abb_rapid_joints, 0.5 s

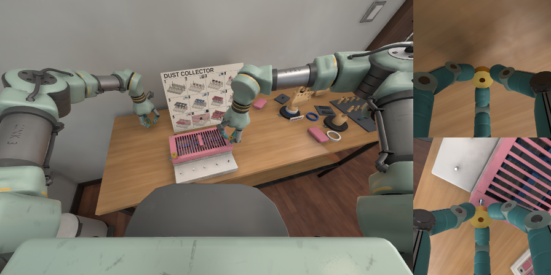R joints 103 29 -110 109 -104 83 -142, 453 -99 139, -4 7 -100, 97 23 -3, 18, tips 0 -17 145, 14 8 146, -16 9 146. L joints 96 30 -125 60 -90 76 -72, 620 302 53, 0 0 -100, 26 -96 0, 19, tips 0 18 146, 16 -9 146, -14 -8 146. Torso joints 341. Base. Head 0 52. Camera 102 1 589, 61 0 -79, 0 -100 0
T_ROB_R: MoveAbsJ [103.0,29.3,-109.8,108.9,-103.8,83.3,-142.0], vmax, fine, tool0;
T_ROB_R: g_MoveTo 18.1;
T_ROB_R: Set_thumb [0.0,-17.2,145.5];
T_ROB_R: Set_index [13.5,7.7,145.7];
T_ROB_R: Set_middle [-15.9,9.4,146.0];
T_ROB_L: MoveAbsJ [95.6,30.3,-125.0,60.5,-90.0,76.5,-72.3], vmax, fine, tool0;
T_ROB_L: g_MoveTo 19.2;
T_ROB_L: Set_thumb [0.0,18.2,145.7];
T_ROB_L: Set_index [16.1,-8.8,145.7];
T_ROB_L: Set_middle [-14.3,-7.8,146.2];
Set_torso [341.5];
Set_base [0.0,0.0,0.0];
Set_head [0.0,51.9];

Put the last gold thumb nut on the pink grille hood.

T_ROB_R: MoveAbsJ [103.2,29.3,-110.0,108.8,-103.6,83.3,-143.7], vmax, fine, tool0;
T_ROB_R: g_MoveTo 3.1;
T_ROB_R: Set_thumb [-1.0,-6.5,140.5];
T_ROB_R: Set_index [0.2,-0.1,138.4];
T_ROB_R: Set_middle [-0.7,0.7,138.0];
T_ROB_L: MoveAbsJ [102.3,32.7,-125.3,72.8,-92.7,78.5,-16.2], vmax, fine, tool0;
T_ROB_L: g_MoveTo 3.9;
T_ROB_L: Set_thumb [0.0,8.2,140.7];
T_ROB_L: Set_index [2.1,-1.8,138.7];
T_ROB_L: Set_middle [0.8,1.3,137.1];
